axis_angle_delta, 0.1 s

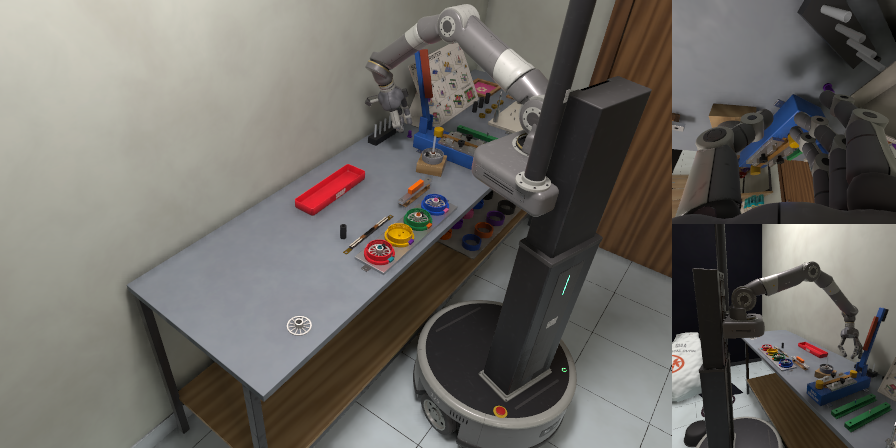R 712 -19 930, -9 -37 -92, 77 -62 18, 28, tips 0 -27 176, 30 56 184, 0 25 178, -30 21 186. Base. Camera -777 1211 1949, 66 -41 -62, -53 -85 0

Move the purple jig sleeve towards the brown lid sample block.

position: 1.4 -1.5 -0.5; rotation: 0.38 -0.23 -0.90 1.1; thumb: 0.0 0.0 0.0; index: 0.0 -0.7 -0.1; middle: 0.0 0.0 0.0; ring: 0.0 -2.0 -0.6
base: 0.0 0.0 0.0
